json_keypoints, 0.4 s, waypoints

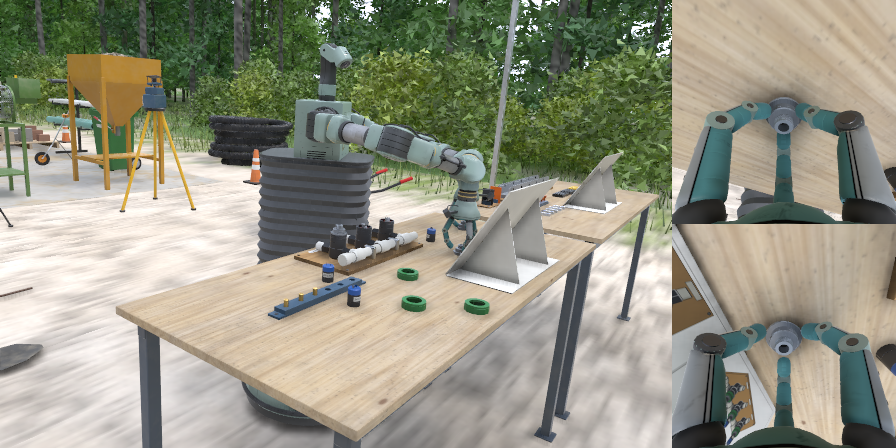R 541 -341 30, 0 0 -100, -28 96 0, 47, tips 0 -31 146, 27 15 147, -28 16 147. L 579 10 24, 0 0 -100, 54 -84 0, 32, tips 0 23 146, 21 -13 146, -21 -13 147. Base. Camera 352 -2026 484, -13 96 -24, 99 14 6
{"right": {"points": [541.6, -340.4, 150.4, 550.6, -372.9, 30.4, 531.6, -308.5, 30.3], "thumb": [0.0, -31.5, 146.4], "index": [27.2, 15.4, 146.7], "middle": [-27.7, 15.9, 146.8]}, "left": {"points": [579.2, 9.4, 144.0, 593.3, -12.4, 23.9, 564.9, 31.5, 24.0], "thumb": [0.0, 23.3, 146.2], "index": [20.9, -12.9, 145.8], "middle": [-21.0, -12.7, 146.6]}, "base": [0.0, 0.0, 0.000]}

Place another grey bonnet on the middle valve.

{"right": {"points": [541.5, -340.0, 143.4, 548.8, -366.5, 23.5, 533.3, -314.1, 23.4], "thumb": [0.0, -25.5, 146.3], "index": [20.5, 12.0, 146.7], "middle": [-21.3, 12.2, 146.8]}, "left": {"points": [579.2, 9.3, 143.8, 589.3, -6.2, 23.8, 568.9, 25.3, 23.9], "thumb": [0.0, 15.6, 143.3], "index": [11.8, -8.9, 141.9], "middle": [-8.2, -4.4, 140.5]}}
